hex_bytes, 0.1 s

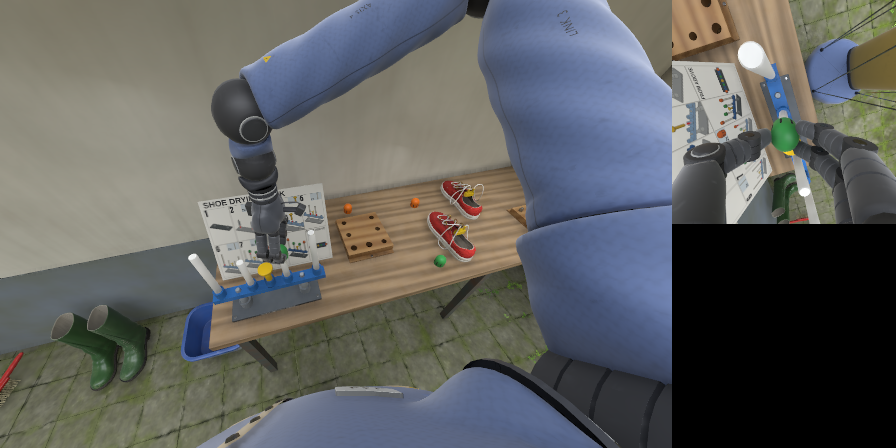R -155 494 363, -1 100 -4, -9 -4 -100, 28, tips 0 -27 176, 15 24 177, -15 23 178. Base. Head -10 47. Camera 763, 0 74 67, 100 0 0

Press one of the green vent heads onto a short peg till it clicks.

8367F87417FC8037F2C558007C680080083880080083F800800800800800800
